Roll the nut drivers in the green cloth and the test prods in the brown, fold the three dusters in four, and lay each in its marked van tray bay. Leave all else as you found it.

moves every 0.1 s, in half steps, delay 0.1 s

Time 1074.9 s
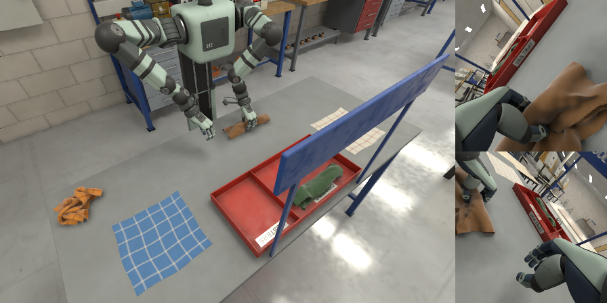C545 R478666445504600506586500449021t513523604i517556605m503556606r489556602e407565448 L525685479500600499443501582019t513487605i518454606m503457607r489460603e545583505

Lt501478496i499512496m501505497
Li499512496
hold
Lm500506497r501503499
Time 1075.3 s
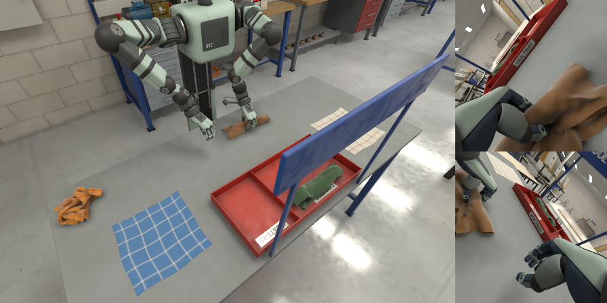C545 R478666445504600506586500449021t513523604i517556605m503556606r489556602e407565448 L525685479500600499443501582018t514487605i518456606m504457606r489459603e545583505

Lt500478495
hold
hold
Lt500478496r501504498
hold
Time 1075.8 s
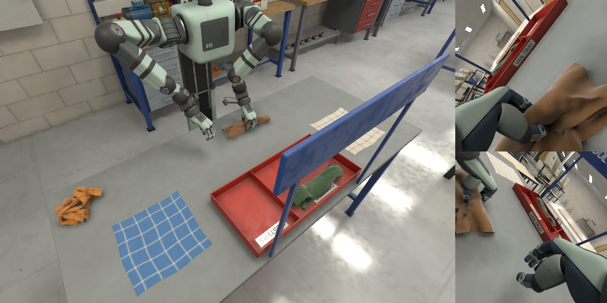C545 R478666445504600506586500449021t513523604i517556605m503556606r489556602e407565448 L525685479500600499443501582018t514487605i518456606m503457606r489459603e545583505

Li498512495
hold
hold
hold
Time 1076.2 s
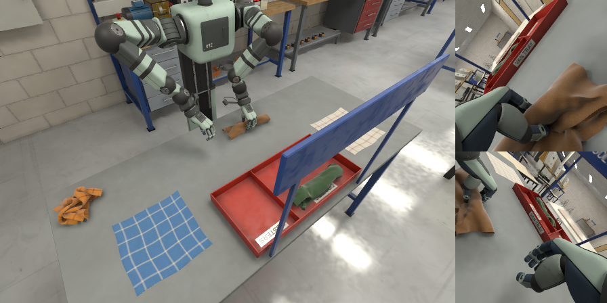C545 R478666445504600506586500449021t513523604i517556605m503556606r489556602e407565448 L525685479500600499443501582018t514487605i516456606m503457606r489460603e545583505

hold
hold
Lr501503499
hold
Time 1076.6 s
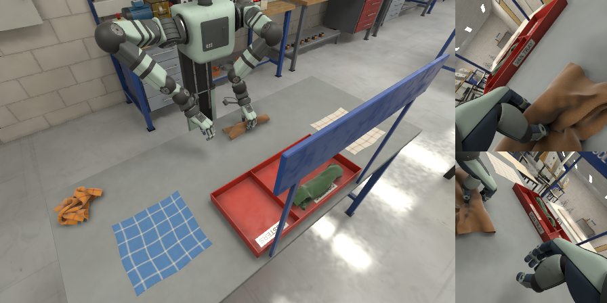C545 R478666445504600506586500449021t513523604i517556605m503556606r489556602e407565448 L526685479500600499443501582017t514486605i515456606m503457606r489460603e545583505

hold
hold
hold
L501494504
L501486504
